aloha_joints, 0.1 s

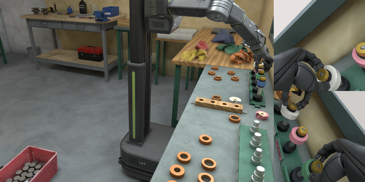R joints 95 22 -126 82 72 -27 44, 606 -52 140, -1 -2 -100, 83 55 -2, 31, tips 12 17 104, 20 61 106, 5 61 105, -8 34 55, -18 33 49. L joints 88 33 -113 89 47 -56 86, 609 145 139, -1 0 -100, -99 -13 1, 32, tips 13 -17 104, 20 -62 106, 5 -62 105, -8 -34 55, -18 -34 49. Torso joints 780. Base. Camera 442 -1351 563, -35 83 -43, 92 39 0
[1.531, 0.571, -1.967, 1.562, 0.827, -0.981, 1.496, 0.40, 0.013, -0.017, 0.104, 0.020, -0.062, 0.106, 0.005, -0.062, 0.105, -0.008, -0.034, 0.055, -0.018, -0.034, 0.049, 1.665, 0.379, -2.191, 1.424, 1.259, -0.471, 0.766, 0.39, 0.012, 0.017, 0.104, 0.020, 0.061, 0.106, 0.005, 0.061, 0.105, -0.008, 0.034, 0.055, -0.018, 0.033, 0.049, 0.780, 0.000, 0.000, 0.000]

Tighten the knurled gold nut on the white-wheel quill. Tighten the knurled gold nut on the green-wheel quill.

[1.517, 0.553, -1.946, 1.559, 0.809, -1.067, 1.590, 0.39, 0.012, -0.017, 0.104, 0.020, -0.062, 0.106, 0.005, -0.061, 0.105, -0.008, -0.033, 0.055, -0.018, -0.034, 0.049, 1.488, 0.452, -1.904, 1.266, 1.797, -0.564, -0.303, 0.39, 0.012, 0.017, 0.104, 0.020, 0.061, 0.106, 0.005, 0.061, 0.105, -0.008, 0.033, 0.055, -0.017, 0.033, 0.049, 0.779, 0.000, 0.000, 0.000]
